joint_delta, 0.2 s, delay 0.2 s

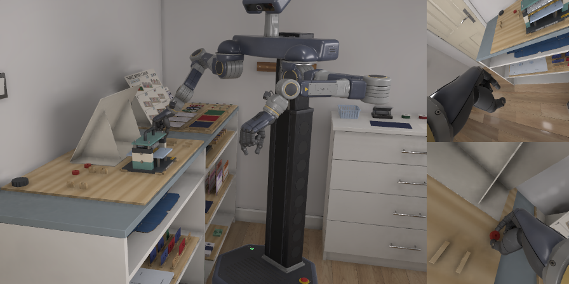R joints 97 89 -125 126 26 -65 103, 326 -413 28, 0 0 -100, 65 -76 0, 10, tips 15 28 124, 16 64 125, 7 43 72, -10 40 63, -21 39 57. L joints 96 88 -91 124 82 -54 9, 387 299 143, 0 0 -100, -94 34 0, 12, tips 15 -28 124, 15 -66 125, 6 -44 74, -10 -40 66, -22 -39 59. Torso joints 589. Base. Camera 1334 1346 569, -58 -77 -27, -80 60 1

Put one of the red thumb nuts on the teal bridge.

R406550578527587497445490t501511497i501491497m500500495r500500495l501501497 L500499498499498501500501t500500500i500500500m500500500r500499499l500500500 T501 B500500500
